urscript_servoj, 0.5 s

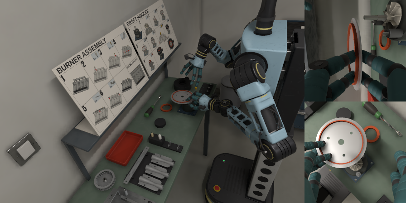R joints 25 21 -40 137 34 -107 109, 379 -31 230, 35 35 -87, 70 -71 0, 112, tips 19 -66 131, 19 66 131, -19 66 131, -19 -65 131. L joints -38 23 -39 129 -86 -29 81, 351 54 147, 95 -27 -17, -16 5 -99, 0, tips 19 10 129, 19 -2 128, -19 -3 129, -19 9 129. Torso joints 781. Base. Camera 49 920 876, 42 -66 -62, -89 -44 -13
servoj([0.4377, 0.3654, -0.6948, 2.3992, 0.5973, -1.8654, 1.8955]) # right
rq_move(0) # right
set_thumb([0.019, -0.066, 0.131]) # right
set_index([0.019, 0.066, 0.131]) # right
set_middle([-0.019, 0.066, 0.131]) # right
set_ring([-0.019, -0.065, 0.131]) # right
servoj([-0.6629, 0.4049, -0.6808, 2.2521, -1.4932, -0.5025, 1.4051]) # left
rq_move(255) # left
set_thumb([0.019, 0.010, 0.129]) # left
set_index([0.019, -0.002, 0.128]) # left
set_middle([-0.019, -0.003, 0.129]) # left
set_ring([-0.019, 0.009, 0.129]) # left
set_torso([0.781])
set_base([0.000, 0.000, 0.0000])

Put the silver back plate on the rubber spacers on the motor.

servoj([0.4369, 0.3659, -0.6950, 2.4002, 0.5967, -1.8648, 1.8956]) # right
rq_move(1) # right
set_middle([-0.019, 0.065, 0.131]) # right
set_ring([-0.019, -0.066, 0.132]) # right
servoj([-0.6181, 0.2280, -0.8503, 2.1207, -1.6525, -0.5864, 1.3844]) # left
set_thumb([0.019, -0.007, 0.119]) # left
set_index([0.019, 0.022, 0.111]) # left
set_middle([-0.019, 0.023, 0.110]) # left
set_ring([-0.019, -0.019, 0.111]) # left
